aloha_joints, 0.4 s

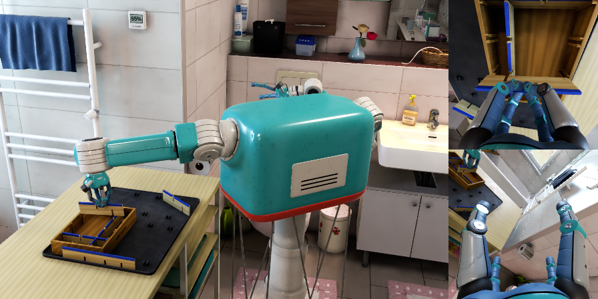R joints 32 37 -10 135 59 -68 100, 442 -120 1201, 59 75 -30, 79 -61 1, 126, tips 0 -73 123, 72 0 123, 0 72 123, -72 0 123. L joints 37 79 -52 84 -88 74 109, 416 515 913, -4 -11 -99, -14 98 -10, 2, tips 0 7 124, 8 0 123, 0 -9 123, -10 0 124. Torso joints 531. Base. Camera -1138 797 1754, 83 -41 -38, -43 -90 1
[0.649, 1.373, -0.900, 1.471, -1.533, 1.293, 1.900, 0.02, 0.000, 0.007, 0.124, 0.008, 0.000, 0.123, 0.000, -0.009, 0.123, -0.010, 0.000, 0.124, 0.557, 0.648, -0.173, 2.358, 1.022, -1.180, 1.739, 1.00, 0.000, -0.073, 0.123, 0.072, 0.000, 0.123, 0.000, 0.072, 0.123, -0.072, 0.000, 0.123, 0.531, 0.000, 0.000, 0.000]

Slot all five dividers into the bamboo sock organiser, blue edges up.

[0.644, 1.355, -0.910, 1.452, -1.559, 1.272, 1.897, 0.00, 0.000, -0.019, 0.104, -0.024, 0.001, 0.095, 0.000, 0.023, 0.097, 0.025, 0.001, 0.094, 0.558, 0.647, -0.175, 2.357, 1.020, -1.180, 1.740, 1.00, 0.000, -0.073, 0.123, 0.072, 0.000, 0.123, 0.000, 0.072, 0.123, -0.072, 0.000, 0.123, 0.531, 0.000, 0.000, 0.000]
